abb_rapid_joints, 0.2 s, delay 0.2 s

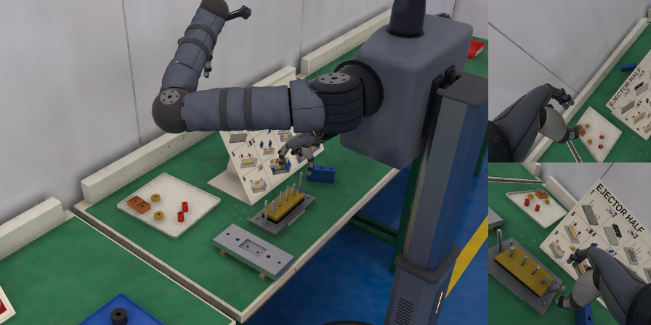R joints 53 39 -109 123 2 -73 96, 366 -82 123, 1 3 -100, 98 20 1, 70, tips 15 4 124, 24 89 125, 6 89 125, -10 41 66, -21 39 60. L joints 81 39 -64 108 62 -86 45, 562 117 468, 1 0 -100, -95 30 -1, 43, tips 15 -18 124, 24 -76 126, 6 -75 125, -10 -40 66, -22 -39 60. Torso joints 880. Base. Camera -441 1094 1115, 54 -62 -57, -76 -66 0
T_ROB_R: MoveAbsJ [53.5,38.8,-109.2,122.5,2.0,-73.0,96.1], vmax, fine, tool0;
T_ROB_R: g_MoveTo 70.3;
T_ROB_R: Set_thumb [15.0,3.9,124.2];
T_ROB_R: Set_index [24.0,88.9,125.2];
T_ROB_R: Set_middle [5.8,89.5,125.5];
T_ROB_R: Set_ring [-9.7,40.7,65.6];
T_ROB_R: Set_little [-21.1,38.8,59.8];
T_ROB_L: MoveAbsJ [81.1,39.4,-63.8,108.4,61.6,-86.0,45.3], vmax, fine, tool0;
T_ROB_L: g_MoveTo 42.7;
T_ROB_L: Set_thumb [15.2,-18.1,124.3];
T_ROB_L: Set_index [23.8,-76.2,125.7];
T_ROB_L: Set_middle [6.0,-75.4,125.4];
T_ROB_L: Set_ring [-9.7,-40.1,66.1];
T_ROB_L: Set_little [-21.5,-38.8,59.7];
Set_torso [880.1];
Set_base [0.0,0.0,0.0];

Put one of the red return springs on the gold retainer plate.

T_ROB_R: MoveAbsJ [62.7,59.3,-115.0,123.4,3.6,-46.5,82.3], vmax, fine, tool0;
T_ROB_R: Set_thumb [15.0,3.9,124.1];
T_ROB_R: Set_middle [5.7,90.1,125.5];
T_ROB_R: Set_ring [-9.7,40.8,65.2];
T_ROB_R: Set_little [-20.8,38.7,59.8];
T_ROB_L: MoveAbsJ [69.2,47.6,-67.8,115.3,52.1,-76.3,48.1], vmax, fine, tool0;
T_ROB_L: g_MoveTo 31.4;
T_ROB_L: Set_thumb [15.3,-23.0,123.9];
T_ROB_L: Set_index [23.8,-70.9,125.2];
T_ROB_L: Set_middle [6.0,-70.9,124.9];
T_ROB_L: Set_ring [-9.7,-40.2,66.1];
T_ROB_L: Set_little [-21.4,-38.7,59.6];
